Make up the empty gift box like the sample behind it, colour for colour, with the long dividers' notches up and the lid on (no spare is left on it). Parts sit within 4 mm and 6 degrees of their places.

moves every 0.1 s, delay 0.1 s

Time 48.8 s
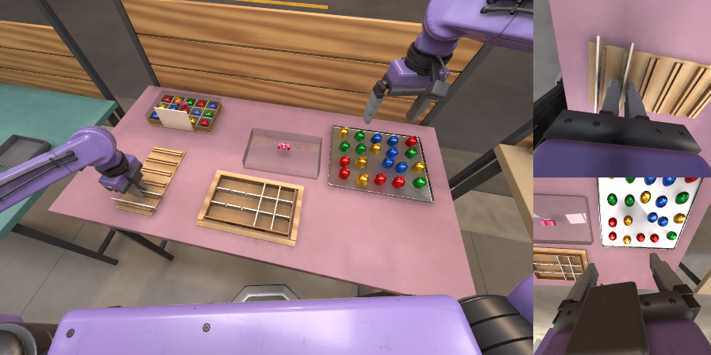C558 R570592349500600500600500503094e606526274 L403648331499600500523500597002e366574257 E498558

L500500500
hold
hold
L501486500
L504473500500498500500
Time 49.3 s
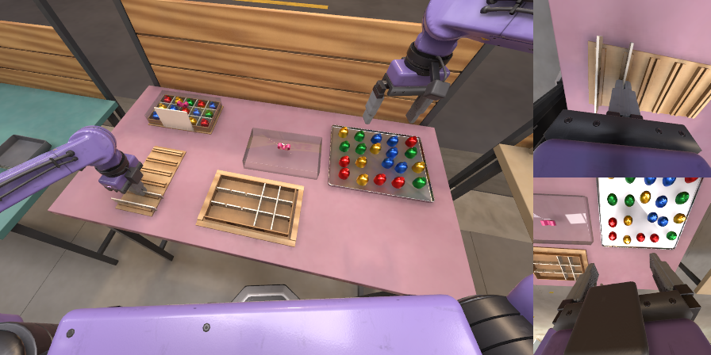C558 R570592349500600500600500503094e606526274 L403647331499600500523500597002e366574257 E498558

L512466499500492499500
L522470497500484499500
L531477496500479499500
L536484496500478499500
L539490496500478499500
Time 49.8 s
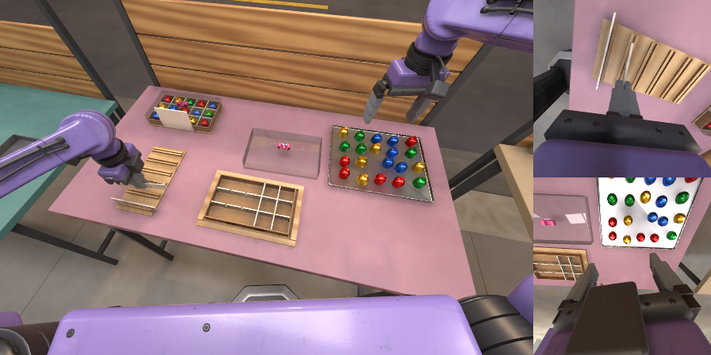C558 R570592349500600500600500503094e606526274 L413635330500600501500499600002e367571259 E498558

L540493496500477499500
L541495496501477499500
L541497496501477498500e508499520
L541498495501478498500e510500521
L541499495500478498500
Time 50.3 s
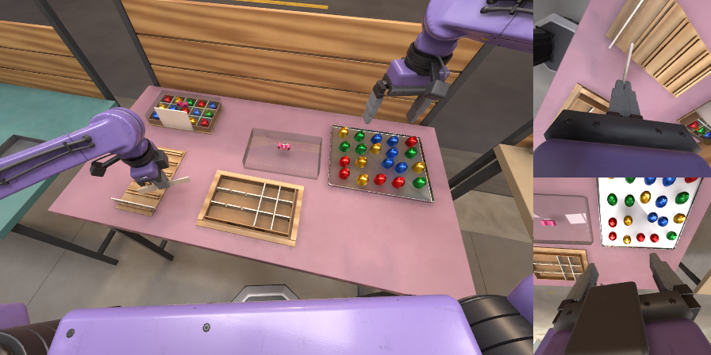C558 R570592349500600500600500503094e606526274 L431633328501600502465498594002e370570268 E498558

L541500496500477499500
L541500496500477499500
L541500496501477499500
L541499496501477498500e519495526
L541500495501477498500e520497526
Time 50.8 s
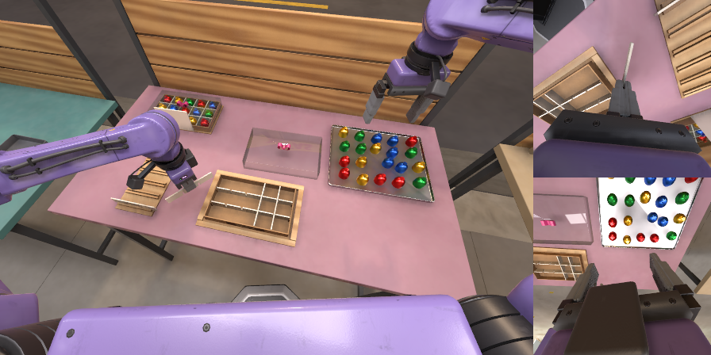C558 R570592349500600500600500503094e606526274 L449633326501600504435498576002e378567280 E498558

L541500496501478498500
L541502496501478499500
L541503495501477499500
L541504495501477499500e529495526
L540505496501477498500
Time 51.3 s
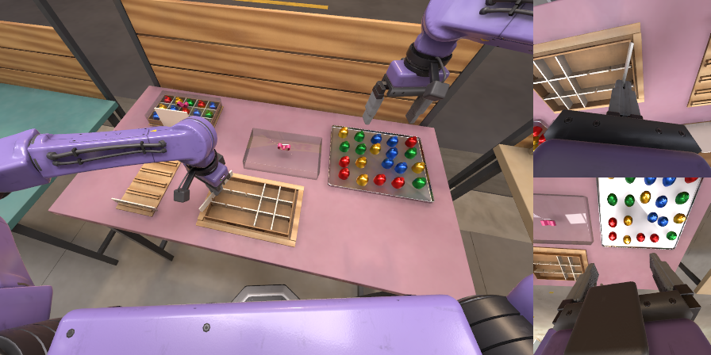C558 R570592349500600500600500503094e606526274 L467634324501600506413498549002e389564292 E498558

L538510496501478498500
L534513496501479498500
L525515497500485499500
L515514498500491499500
L507509499
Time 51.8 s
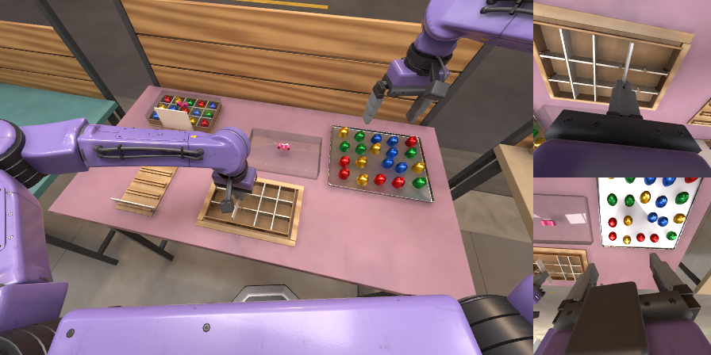C558 R570592349500600500600500503094e605526274 L481639323501600506403499523002e401564300 E498558

L502504499
L500501500e499504500
hold
hold
hold
